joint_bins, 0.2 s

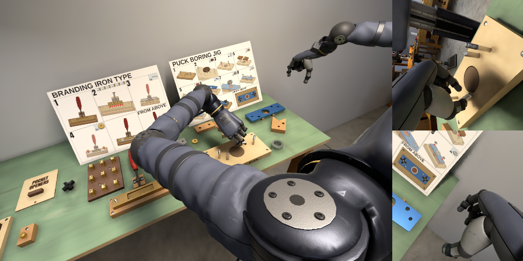R joints 105 79 -107 107 74 -55 31, 537 -400 1032, 0 0 -100, 100 5 0, 47, tips 15 5 124, 15 89 126, 6 44 74, -10 40 66, -22 39 60. L joints 73 19 -85 75 123 -93 -142, 440 -4 932, -10 -51 -85, 99 -12 -5, 7, tips 15 -31 124, 16 -62 125, 6 -44 75, -10 -40 66, -21 -39 59. Torso joints 725. Base. Camera 45 340 1454, 68 -30 -67, -48 -88 -9

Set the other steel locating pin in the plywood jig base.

128 128 128 128 128 128 128 123 128 128 128 128 128 128 128 128 128 128 128 128 128 128 128 125 123 131 115 132 116 111 21 128 128 128 128 128 128 128 128 128 128 128 128 128 128 128 128 128 128 128
